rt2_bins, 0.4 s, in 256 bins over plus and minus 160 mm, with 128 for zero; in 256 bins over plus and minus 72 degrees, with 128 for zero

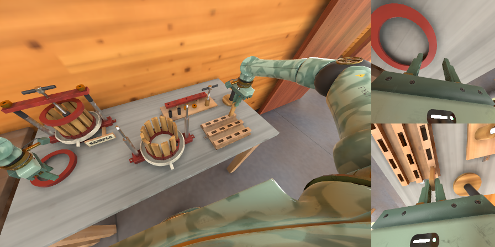R 540 -464 913, 0 0 -100, 99 10 0, 11. L 468 462 849, -3 -1 -100, -81 -59 3, 50. Base. Camera 131 -24 1389, 59 -20 -78, -32 -95 0

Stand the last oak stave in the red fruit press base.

0 128 128 128 128 128 128 254 129 128 124 128 128 128 139 128 128 128
